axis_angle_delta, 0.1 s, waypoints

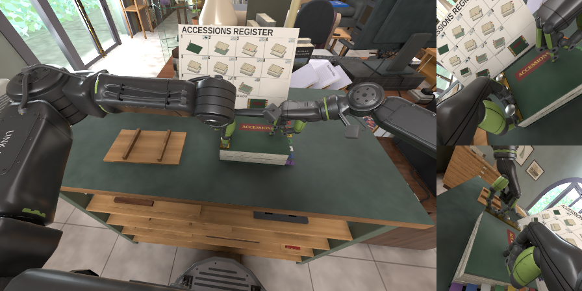R 496 -115 68, 7 35 -93, 19 91 36, 0, tips 21 44 80, 17 51 125, 6 44 75, -10 40 66, -20 34 61. L 445 28 80, 0 0 -100, -100 0 0, 22, tips 15 -28 124, 24 -64 126, 6 -65 125, -10 -40 66, -22 -39 60. Base. Head 7 49. Camera 98 9 445, 65 8 -75, 12 -99 0

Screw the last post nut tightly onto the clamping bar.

right position: -0.2 -0.1 -1.0; rotation: -0.74 0.45 -0.50 1.1; thumb: 0.0 0.0 0.0; index: 0.1 -0.2 -0.1; middle: 0.0 -0.1 -0.1; ring: 0.0 0.0 0.0; little: 0.0 0.0 0.0
left position: 0.0 -0.1 0.0; rotation: 0.51 0.78 -0.36 0.1; gripper: 0.5; thumb: 0.0 -0.4 0.0; index: 0.0 0.6 0.0; middle: 0.0 0.5 0.0; ring: 0.0 0.0 0.0; little: 0.0 0.0 0.0
base: 0.0 0.0 0.0
head: -0.2 -0.1
